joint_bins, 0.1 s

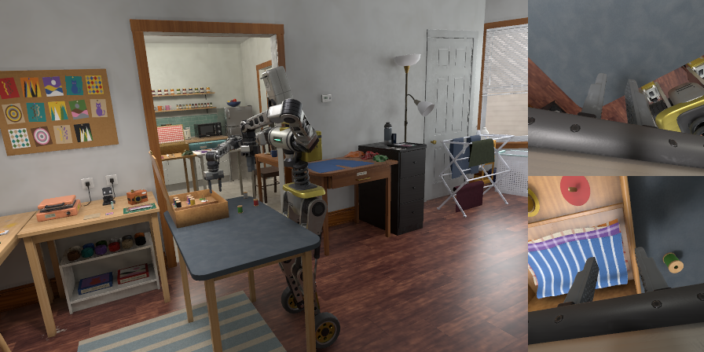R joints 78 55 -90 104 -99 82 -45, 434 -254 941, 0 0 -100, -100 -8 0, 48. L joints 135 42 -118 126 119 -76 29, 326 145 1121, 0 0 -100, -68 -74 0, 26. Torso joints 478. Base. Camera 817 1611 1416, -35 -91 -21, -93 37 -7

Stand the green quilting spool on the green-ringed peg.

129 129 123 142 125 127 142 112 128 128 128 128 128 128 128 59 129 128 128 128
